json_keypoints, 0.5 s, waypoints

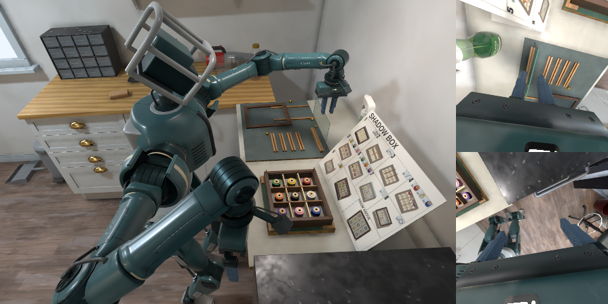R 300 -379 309, 0 1 -100, 0 -100 -1, 110. L 561 314 212, 1 0 -100, -98 -19 -1, 22. Base. Camera 355 -660 834, -16 73 -67, 98 17 -5
{"right": {"points": [299.9, -379.9, 429.2, 299.9, -314.2, 309.6, 300.1, -444.2, 308.8]}, "left": {"points": [559.7, 314.2, 331.8, 540.6, 309.9, 211.6, 582.2, 318.0, 212.1]}, "base": [0.0, 0.0, 0.000]}

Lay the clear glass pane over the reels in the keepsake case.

{"right": {"points": [300.1, -379.7, 429.4, 300.1, -314.0, 309.8, 300.3, -444.0, 309.0]}, "left": {"points": [552.6, 347.5, 306.7, 534.1, 343.8, 186.3, 575.7, 351.9, 187.2]}, "base": [-0.2, 0.1, 0.000]}
